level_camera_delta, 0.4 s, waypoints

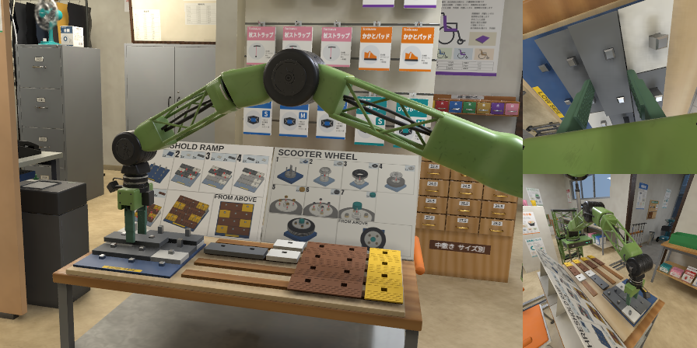R -319 432 1329, 0 100 0, 24 0 97, 55. Base. Camera 478, 1 19 98, 100 -3 0

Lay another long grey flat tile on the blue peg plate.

R500500500500499500515
